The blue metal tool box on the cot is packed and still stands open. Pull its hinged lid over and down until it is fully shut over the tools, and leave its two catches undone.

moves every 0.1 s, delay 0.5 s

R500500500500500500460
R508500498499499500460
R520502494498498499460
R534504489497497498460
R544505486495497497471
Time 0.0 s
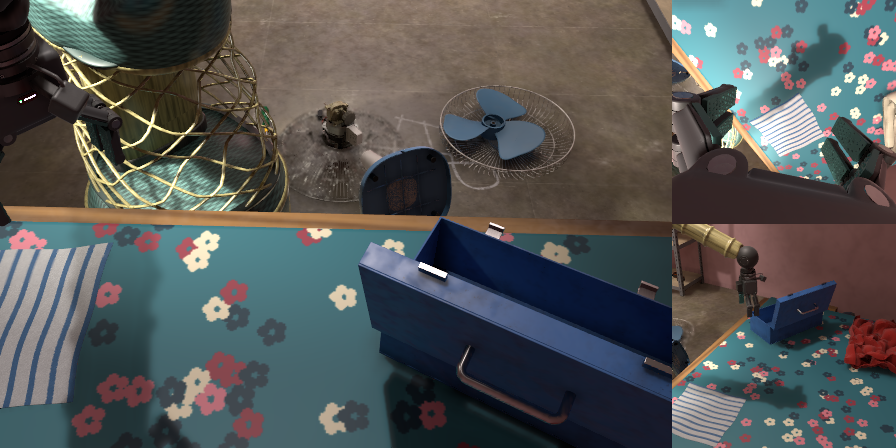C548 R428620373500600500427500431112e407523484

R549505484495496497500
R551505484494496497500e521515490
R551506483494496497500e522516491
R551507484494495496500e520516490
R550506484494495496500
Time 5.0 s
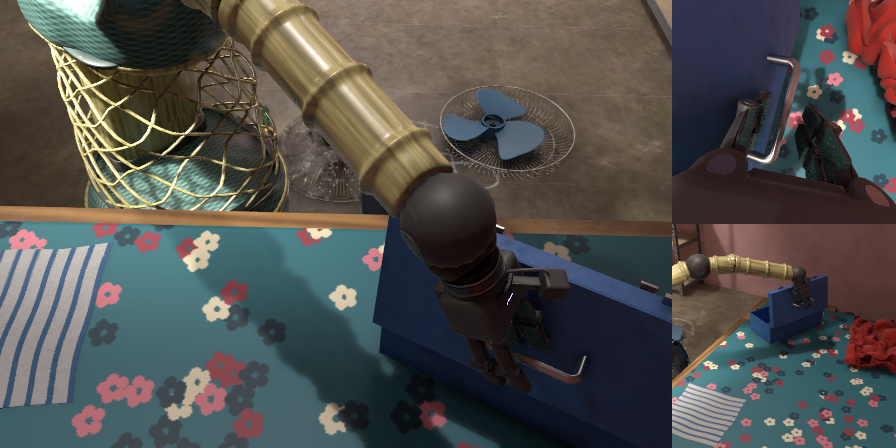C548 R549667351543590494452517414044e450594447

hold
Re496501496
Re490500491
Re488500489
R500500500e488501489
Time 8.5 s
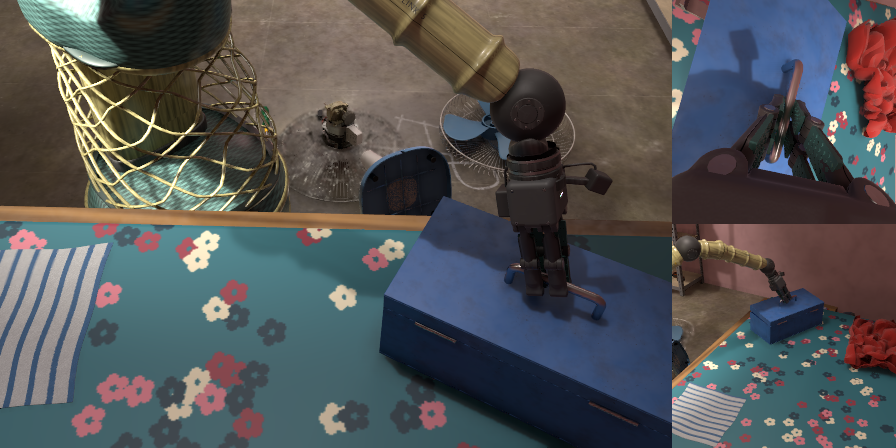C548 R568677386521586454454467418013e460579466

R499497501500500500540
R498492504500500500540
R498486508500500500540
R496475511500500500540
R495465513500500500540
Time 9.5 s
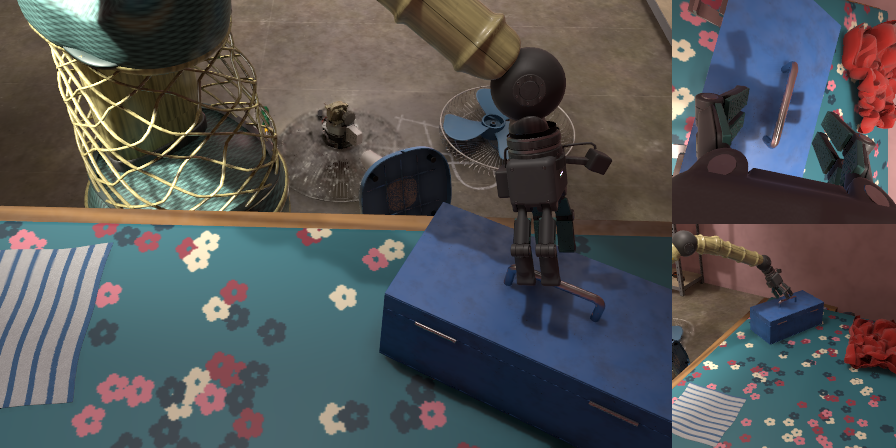C548 R567668391520586453454466418106e458570471

hold
hold
hold
hold
hold
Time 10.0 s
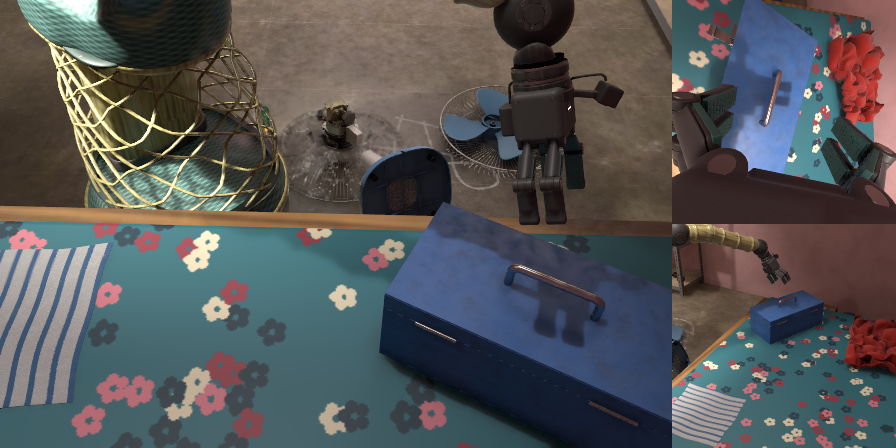C548 R565649394520586453454466418112e453560474

hold
hold
hold
hold
hold
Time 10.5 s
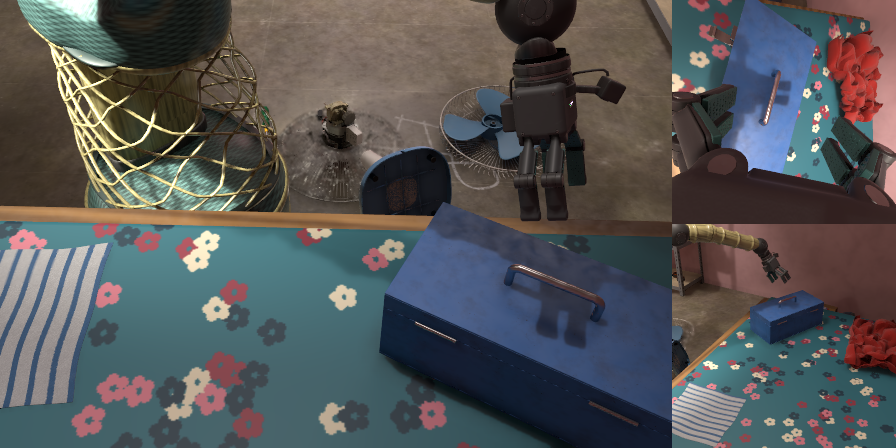C548 R566649394520586453454466418112e453560474

hold
hold
hold
hold
hold
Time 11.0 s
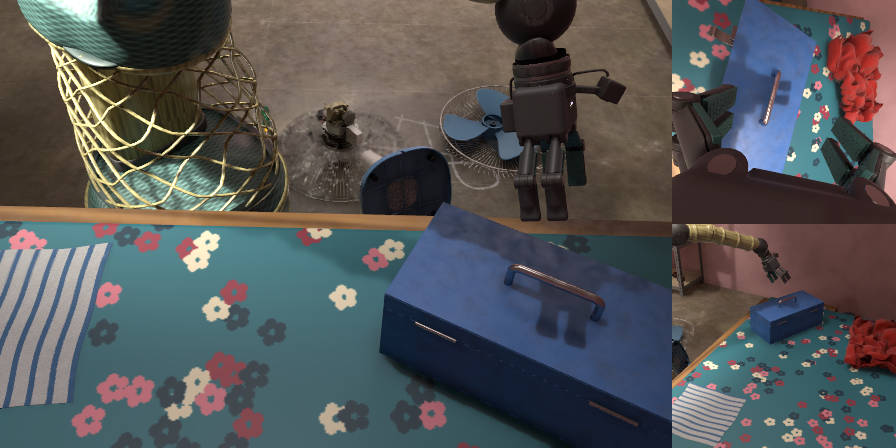C548 R566649394520586453454466418112e453560474

done
